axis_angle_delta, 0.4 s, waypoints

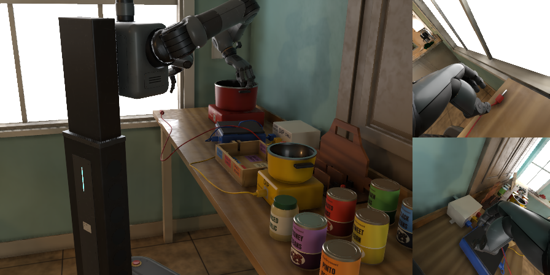R 562 -166 242, 16 -11 -98, -29 -95 6, 31, tips 17 23 124, 26 71 124, 6 71 124, -13 40 67. L 603 360 138, 11 12 -99, 57 -82 -4, 35, tips 17 -21 123, 26 -72 125, 6 -73 124, -13 -40 67. Base. Camera -924 -1166 574, 74 60 -31, 64 -77 1

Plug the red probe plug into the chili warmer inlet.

right position: 0.0 0.0 0.0; gripper: 3.1; thumb: 0.0 -0.1 0.0; index: 0.0 0.0 0.0; middle: 0.0 0.0 0.0; ring: 0.0 0.0 0.0
left position: 0.0 3.3 -9.1; rotation: -0.17 -0.01 0.98 20.8; gripper: 3.6; thumb: 0.0 0.1 0.0; index: 0.0 0.0 0.0; middle: 0.0 0.0 0.0; ring: 0.0 0.0 0.0
base: 0.0 0.0 0.0
